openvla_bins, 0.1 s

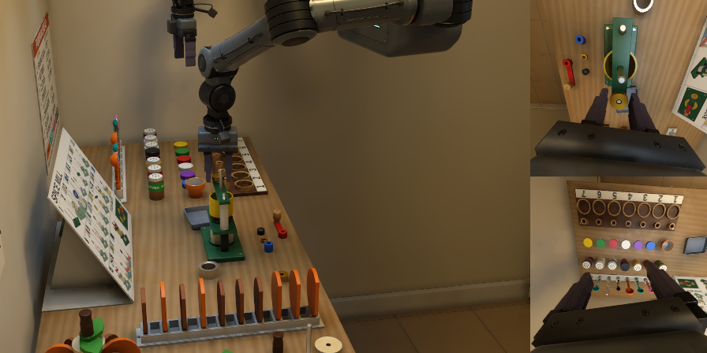R -239 -353 2123, -1 92 40, 41 37 -83, 94. L -115 -2 1756, -1 92 40, -100 1 -5, 38. Base. Camera 868, 1 -92 -40

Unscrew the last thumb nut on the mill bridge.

128 128 128 128 128 128 255 128 128 128 128 167 145 103 128 128 128
